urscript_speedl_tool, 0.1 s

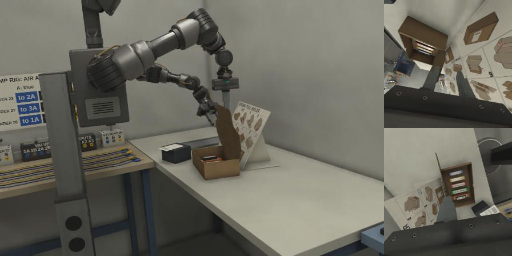R 137 229 1511, 1 100 0, -98 1 -21, 0. L 105 355 1780, 33 67 -66, 89 2 46, 42. Base. Camera 540, -1 21 98, 100 7 0

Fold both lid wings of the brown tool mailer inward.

speedl(in_tool([0.003, 0.129, 0.058, 0.00, 0.00, 0.00]), a=5) # right
rq_move(255) # right
speedl(in_tool([0.000, 0.000, 0.000, 0.00, 0.00, 0.00]), a=5) # left
rq_move(159) # left
set_base([0.000, 0.000, 0.00])
